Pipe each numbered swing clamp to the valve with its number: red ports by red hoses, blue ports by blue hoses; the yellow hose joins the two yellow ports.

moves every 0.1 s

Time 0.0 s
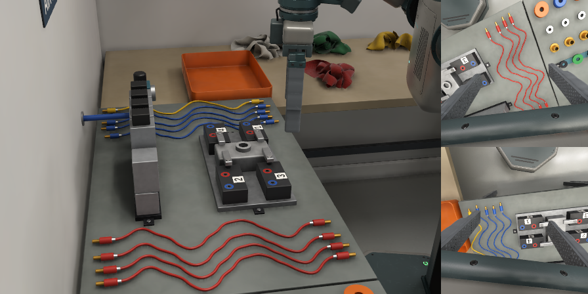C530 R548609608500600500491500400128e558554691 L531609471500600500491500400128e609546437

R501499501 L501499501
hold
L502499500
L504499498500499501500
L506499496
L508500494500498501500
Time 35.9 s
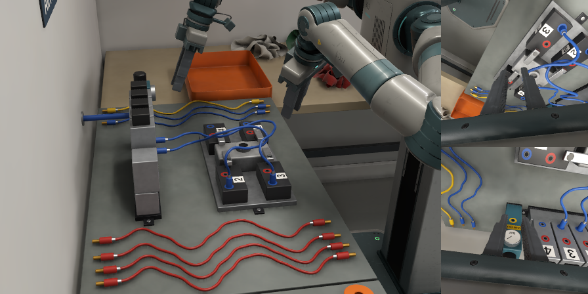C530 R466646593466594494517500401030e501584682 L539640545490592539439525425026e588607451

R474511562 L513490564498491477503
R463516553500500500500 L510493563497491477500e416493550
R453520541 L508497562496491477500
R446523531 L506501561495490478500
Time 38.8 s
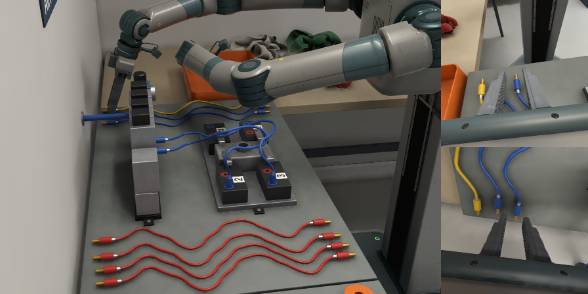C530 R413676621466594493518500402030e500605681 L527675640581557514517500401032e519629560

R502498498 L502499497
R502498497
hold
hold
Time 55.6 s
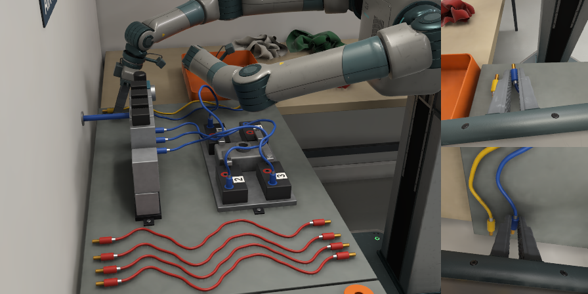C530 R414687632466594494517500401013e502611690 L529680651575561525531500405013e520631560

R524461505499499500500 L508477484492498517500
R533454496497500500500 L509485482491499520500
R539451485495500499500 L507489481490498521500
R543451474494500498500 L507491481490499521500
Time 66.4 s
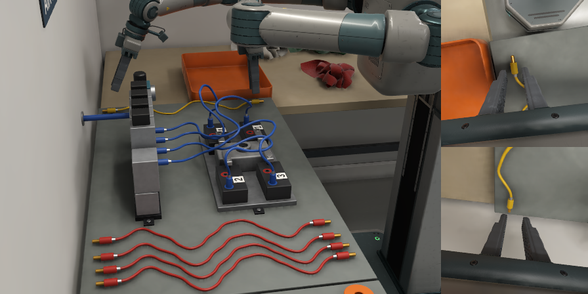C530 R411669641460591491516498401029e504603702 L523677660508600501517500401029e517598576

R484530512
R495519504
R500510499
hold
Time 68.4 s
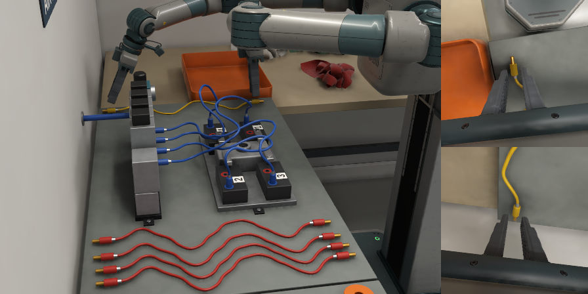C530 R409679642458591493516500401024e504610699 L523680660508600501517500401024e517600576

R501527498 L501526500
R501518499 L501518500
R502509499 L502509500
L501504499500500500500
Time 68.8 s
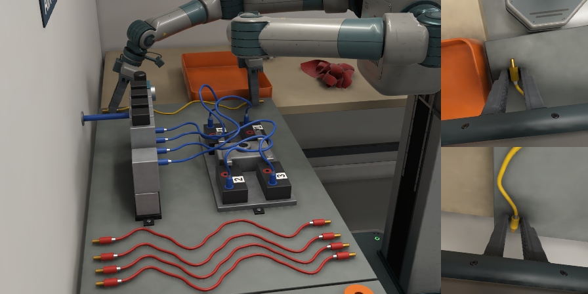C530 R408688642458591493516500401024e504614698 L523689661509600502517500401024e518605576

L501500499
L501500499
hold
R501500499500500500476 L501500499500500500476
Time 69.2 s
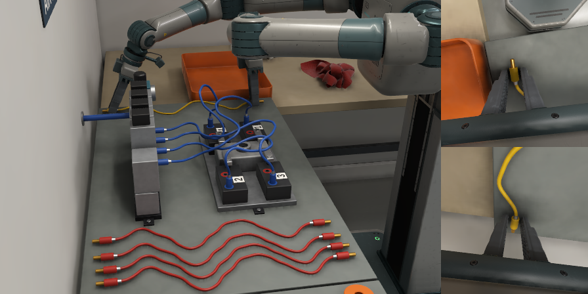C530 R408688642458591493516500401024e504614698 L523689661509600502517500401024e518606576

hold
hold
hold
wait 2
R505493501 L501493499e500495501
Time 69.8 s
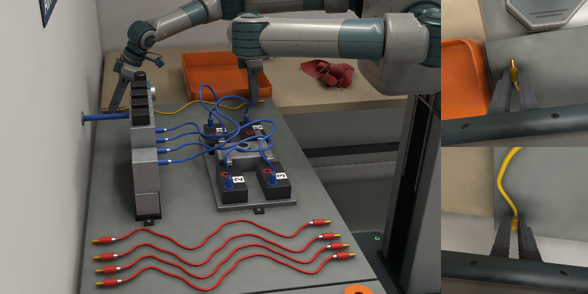C530 R408688642458591493516500401013e504614697 L523689660509600502517500401013e518606576

R509486503 L501484498e499490498
R516472505 L502469494500503500500e497479494
R525462503 L505459487500508500500
R534458489 L508453472500516500500
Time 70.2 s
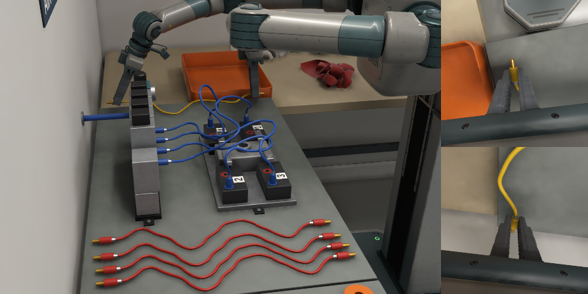C530 R414679643458590493516500401013e505610704 L524679658509600501512500401013e517600574

R541461473 L512454458500524500500
R545467459 L513457447500529500500
R546470452 L514460442500532500500
R546472451 L515461441500533500500
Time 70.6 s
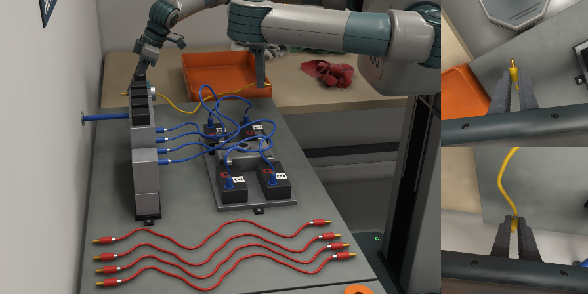C530 R428668630458590493516500401013e505604706 L528665641508600499478501402013e516591560

R546471451500499499500 L515461441500534500500e502476449
R546471452 L515461442500534500500
R547471451 L514461441499534500500
R547473451 L515462441500533500500
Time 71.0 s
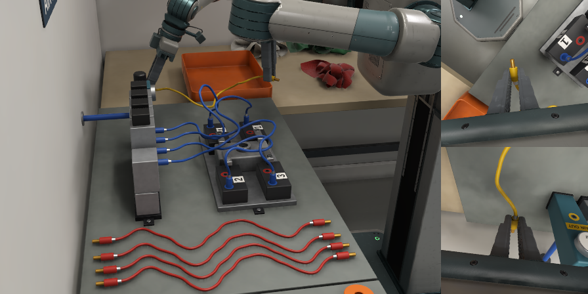C530 R444659614458591493516500401013e503598699 L533652622506600497442501418013e517583542

R546473451 L514462441499534500500
R546473451 L512463440500534500500
R544476451 L510464440499535500500
R536493454 L507468440499535500500
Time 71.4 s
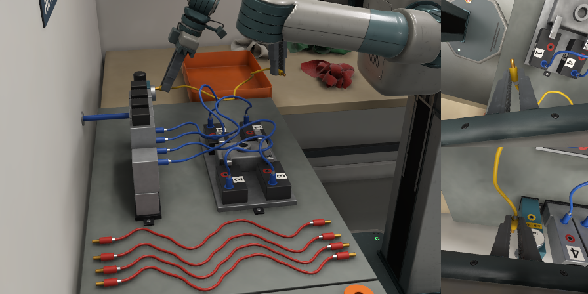C530 R459650598458591493517500401013e501592688 L536639602504600495415501447013e522577524

R524514460 L504471440499536500500
R508534473 L500475441499536499500e525493443
R495543485 L496479442499536499500e530489442
R491538495 L491483443499535499500e534487444
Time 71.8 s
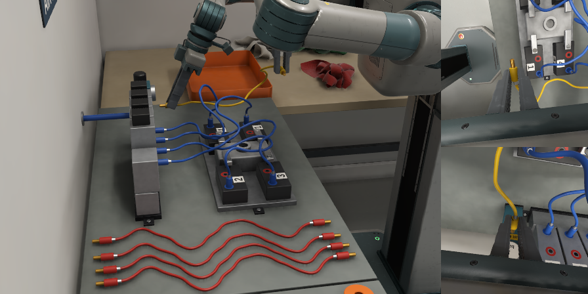C530 R461661589459591493516500401013e500597678 L536631582502600494401501487013e530574505

R493527500 L488487444499535499500e535493446
R497512501 L483491444498535499500e535497449
L479495445498535499500e534500455
R500500500 L474500445498536500500e533506458
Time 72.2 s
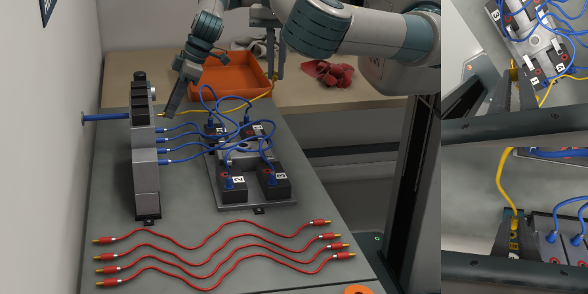C530 R460666589459591493517500401013e500601678 L530629563501600492404503527013e542572487

L469505446498536500500e532507462
L465511447498536499500e527514468
R501499501 L461515449498535499500e522519473
L458518451497534499500
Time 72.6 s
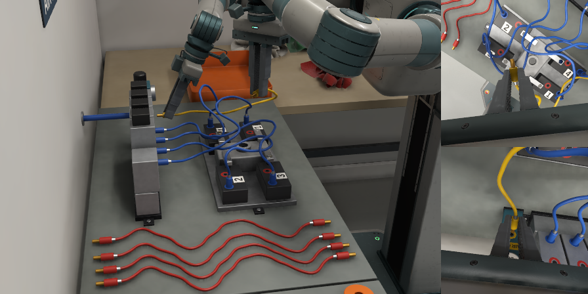C530 R460666588459591493517500401013e500601678 L520632546499600491420505560013e552576475

L456520452497534500500
L455521452497534500500
L454522452497533500500
L455523453497533500500
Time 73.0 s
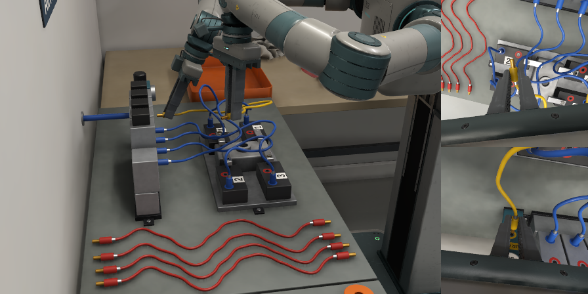C530 R460666589459591493517500401013e500601678 L503640527496599489453508588013e557584469

L455526455497531500500e504519494
L458534462497527500500e500517498
L462542471498520500500
L469548482499513501500
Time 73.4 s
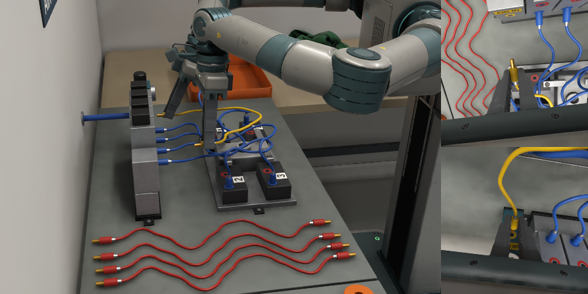C530 R460666588459591493517500401013e500601678 L490650515495599488479510597013e558590467

L476548491499506501500
L484539498
L490526501
L495512502
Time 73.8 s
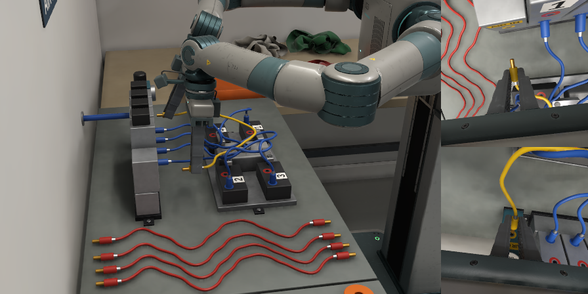C530 R460666589459591493517500401013e500601678 L483665512494599488484511598013e556597469

L499504502
hold
hold
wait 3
R501500502 L501498502
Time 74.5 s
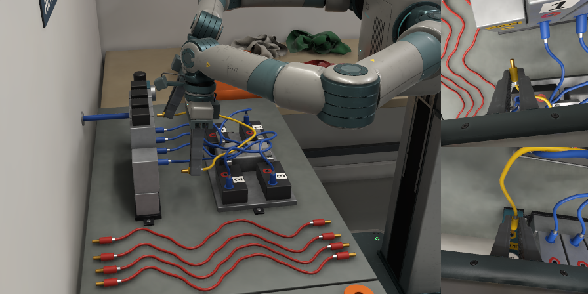C530 R460666589459591493517500401013e500601678 L483666512493599488484511598013e556598469

R501500503 L500498503
hold
hold
L501499502
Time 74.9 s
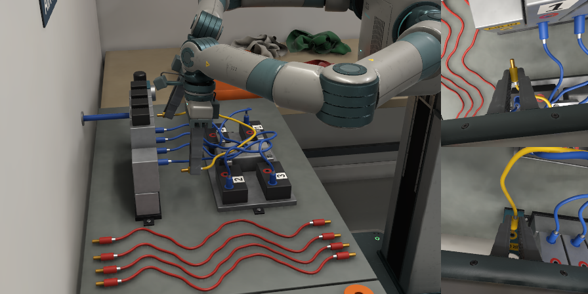C530 R460667589459591493517500401013e500601678 L483666513493599488484511598013e555598469

hold
hold
L496499500500501500500
L490499498
L483499497
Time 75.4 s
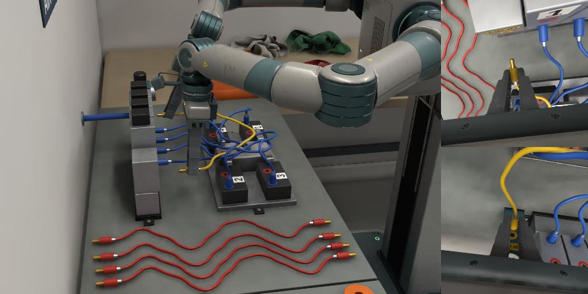C530 R460667589459591493517500401013e500601678 L482666513493599488484511598013e554598470

L479499497
L479499497
L481498498500500501500
R498500500500499498500 L486498498
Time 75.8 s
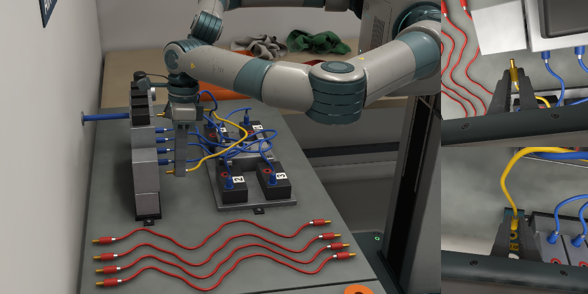C530 R460667589459591493517500401013e500601678 L474666511493599489484510598013e551598473

R495500499501499496500 L490498499
R492500499 L492499500
R491499499 L492499500
R492499500 L492499500
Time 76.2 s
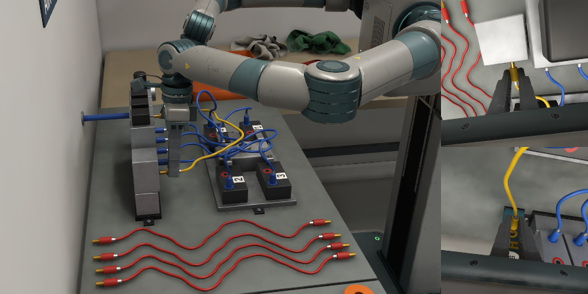C530 R457667588462592494517500402013e500601676 L470666511493599489484510598013e549599475

R492498500 L493498500
hold
R497499500 L497499500
hold
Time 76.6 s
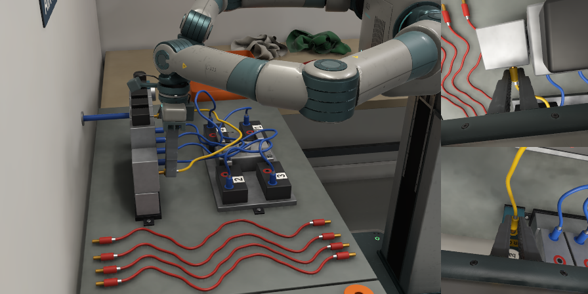C530 R456667588463593494517500402013e500601675 L469666510493599489484510598013e548599476

hold
hold
R494499500 L495499500
R490499500499499502500 L491499499499500502500
R486499499499499503500 L487499499499501504500
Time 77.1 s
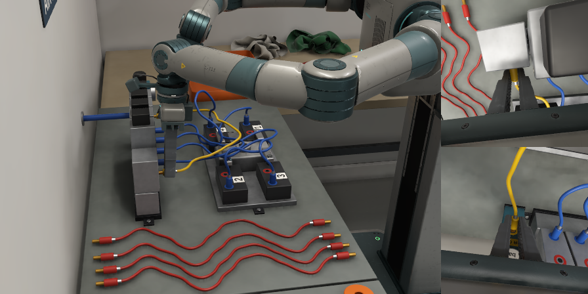C530 R455667588463593494518500402013e500601675 L468666510493599488484510598013e547599477

R483500499499500505500 L484500498499501505500e496499504
R482500498499500506500 L483500498499501506500e497497503
R481499498498500507500 L481500498499501507500e498499502
R479499497498500507500 L480500497
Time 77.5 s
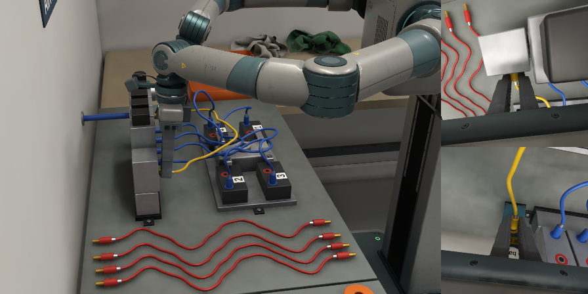C530 R454667588461592493518501402013e500602674 L466666510490599488485511598013e546598477

R479499497 L481500498499500506500
R479499498 L482500498
R481499498 L483500498
R487499499499500504500 L489499499500500504500
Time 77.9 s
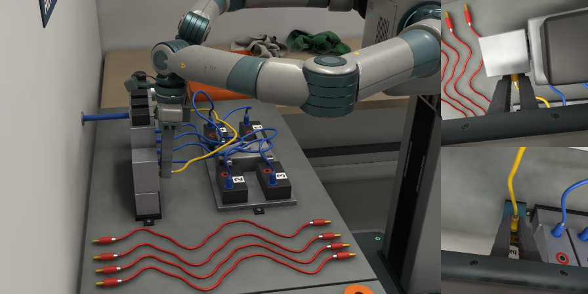C530 R453667588460591494518501402013e500602674 L466666510491599488484511598013e546599478

R495499500499500502500 L495499500500500502500
R500499501499500500500 L499499500500500500500
R503499501499500499500 L502498501500500499500
R503499502500500499500
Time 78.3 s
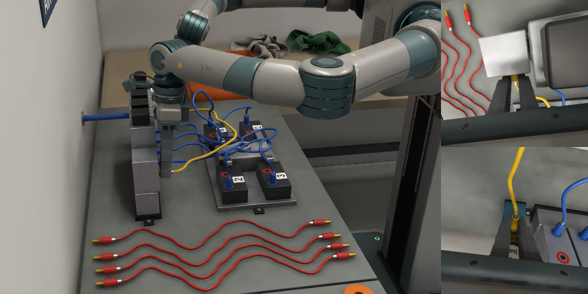C530 R452667588461592493517500402013e500602675 L466666510493599488484511598013e546598477

L501499501
hold
hold
hold
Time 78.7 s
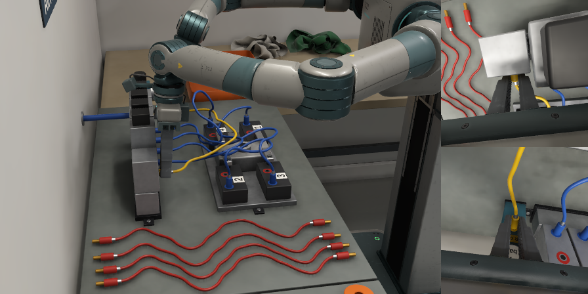C530 R452667588461592493517500402013e500601675 L466666510493599488484511598013e546598477

L500499501
L496499501500501503500
L491499500500501504500
L487500499499501506500
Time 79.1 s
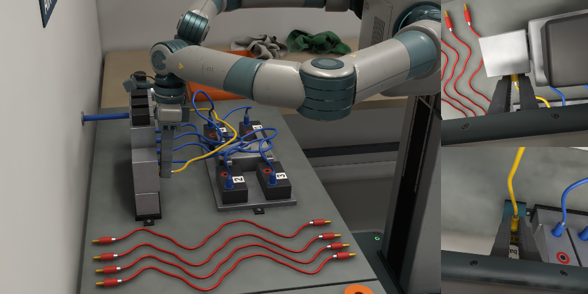C530 R452667588461592493518500402013e500601675 L466666510492599488484511598013e547598477

L483500498499501507500
L481500497
L480500497499501508500
L480500496
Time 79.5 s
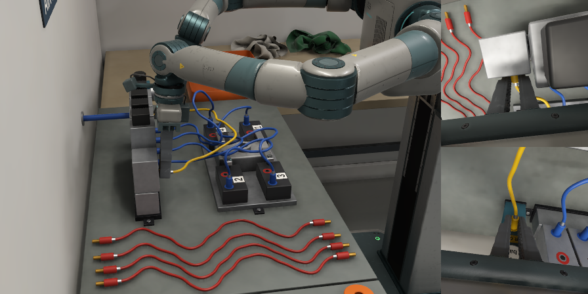C530 R453667588460592493518500402013e500602675 L466666510491599488484510598014e546599477

L483500497
L490499498499501504500
L497499500500500502500
L502498501500500500500
L505498502500500499500
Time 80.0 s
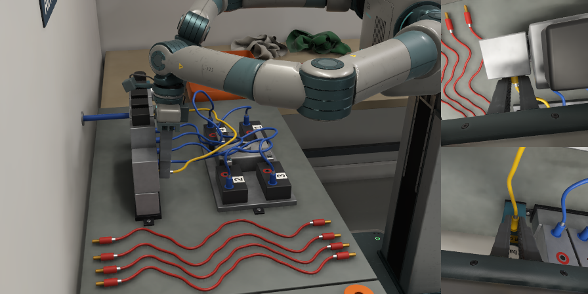C530 R453667588461592493518500402013e500601675 L466666510491599488484510598013e546599477

L505498503
hold
hold
R496499501500500502500
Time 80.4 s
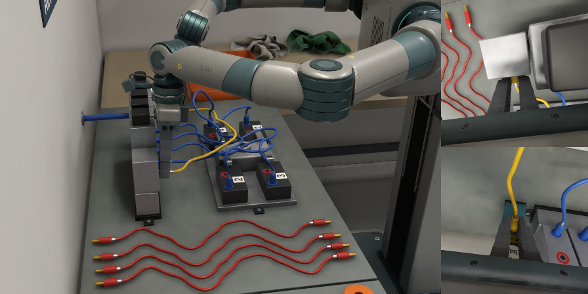C530 R453667588461592493518500402013e500601675 L466666510491599488484511598013e547599477

R491499500499500504500
R487499500499500505500
R484499499499500506500
R482499499499500506500 L505498503
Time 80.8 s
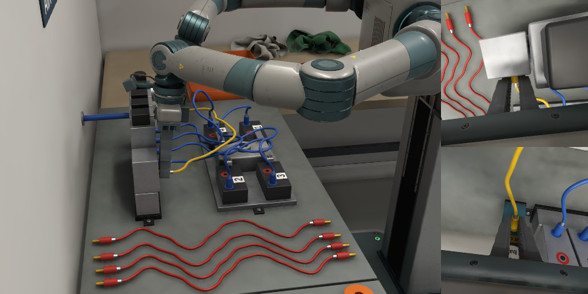C530 R453667588460592493518501402013e500601675 L466666510490599488484511598013e547599477

R481499499
R482499499498500506500
R483499499
R488499500498500505500
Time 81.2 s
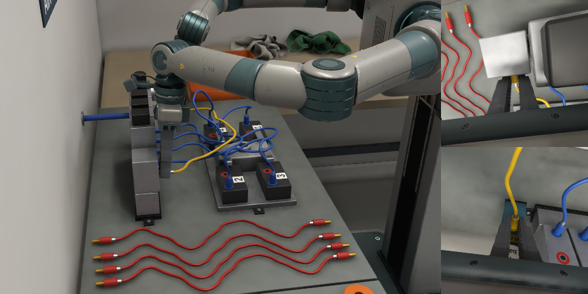C530 R452667588460592494517501402013e500601674 L466666510490599488484511598013e547599477

R493499501499500503500
R498499501499499501500
R501499501499499500500
R502499501
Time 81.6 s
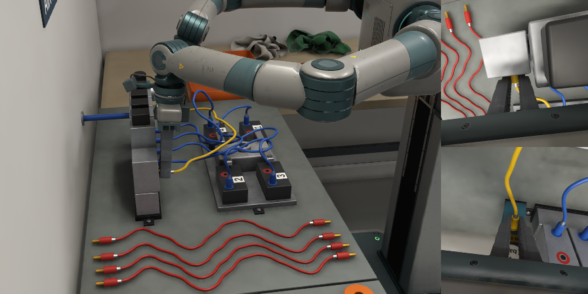C530 R452667588461592494518501402013e500601675 L466666510491599488484510598013e547599477

hold
R501499501500500500500
hold
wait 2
R501499501500500500510 L504498502500500499510
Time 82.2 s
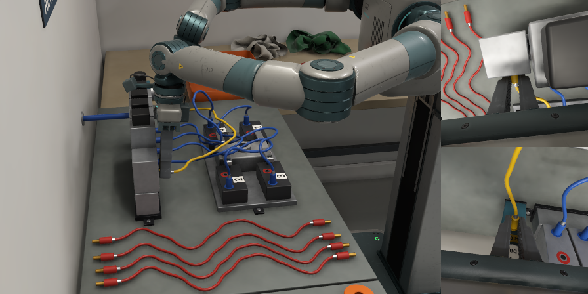C530 R452667588461592493518500402013e500601675 L466666510491599488484510598013e547599477

hold
hold
hold
R502496501 L501496501
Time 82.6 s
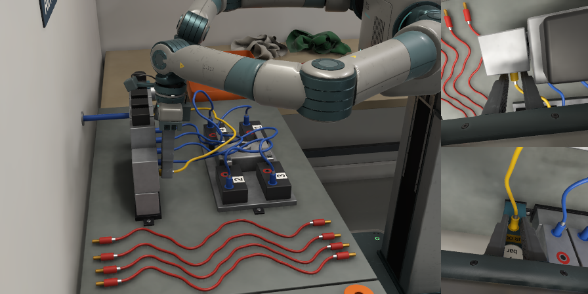C530 R452667588461592493518500402023e500601675 L467665510492599488484510598023e547599477

R505489502 L501489502
R508477502 L502476503e499487502
R512463503 L503461504
R517453508500499499500 L505452504500497500500
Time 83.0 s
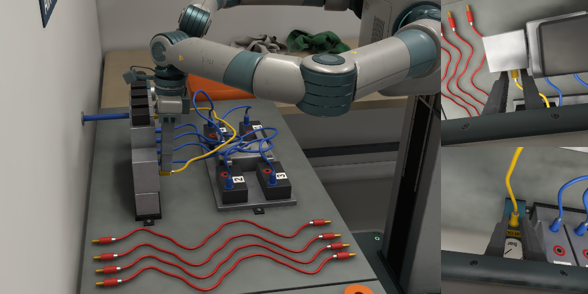C530 R454661588461592493518500402023e500597676 L467659511492599488485510598023e547595477

R525450517501498497500 L506451504501491501500
R533456527502496494504 L509457504502483501504
R541466537503495492500 L511466504503474502500
R549474542504494490506 L512475505503469502505
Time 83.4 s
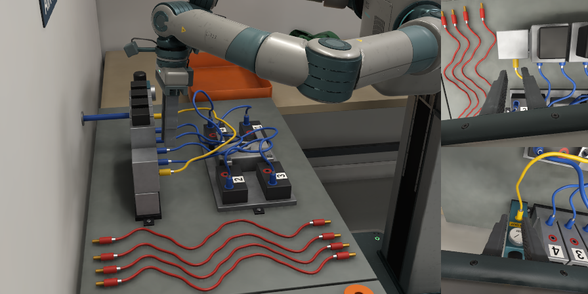C530 R464646595465594494521501402027e501588684 L469645512493599489469508595027e548589477

R555479543504493489500 L511481507503466502500e501491501
R560479535504492488500 L510485510503465502500
R564480525504492487500 L508488512502465502500
R567479511504492486500 L507490515502465502500
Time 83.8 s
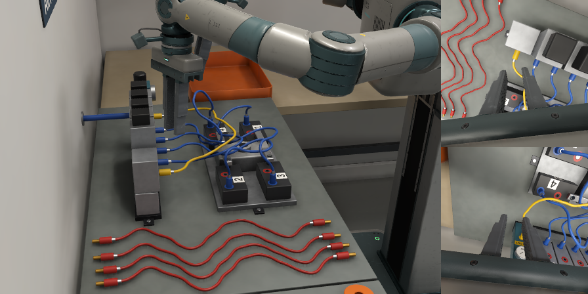C530 R480640607476597495529502404029e503584695 L472640514494599490437504578028e548586477

R568479497504492487500e500485488 L506491516502465502500
R567480486504492487500e498484477 L505492517502465502503
R566480478503493488500e497485468 L504492518502465502500
R558483478503494489500e497488468 L503493518502465501500
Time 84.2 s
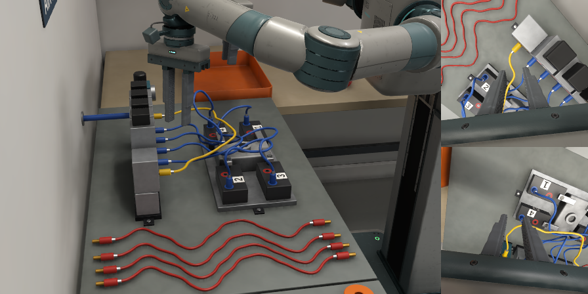C530 R505632605492600498539501408029e503578690 L474637520496599490409500542031e546584479

R546487482502495491500e498492473 L503493519502465501500
R530491489 L503493520502465501500
L503494521502465502500e490495512
R507498499 L502494521501465502500e491494512
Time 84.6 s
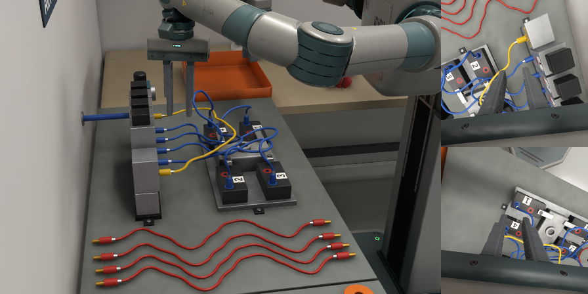C530 R516629600499600500543500410029e503575683 L475635525498600491400499507031e543583482

R503499501500500499500 L502494522501465501500
L502494522502465501500
R501500501 L502494522502465501500
L502494521502465501500
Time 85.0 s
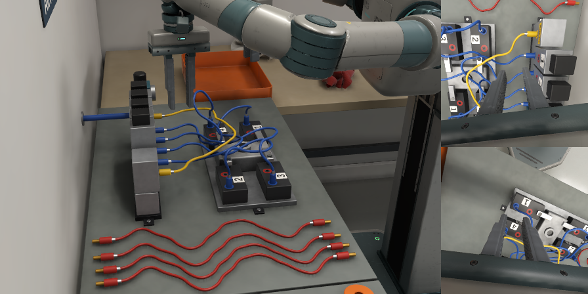C530 R517629600500600500543500410029e503575682 L475633533500600493408497461031e541581486

L502495522502465501500
L501495522502465501500e492495512
L501495522501465502500
L501494522501465502500
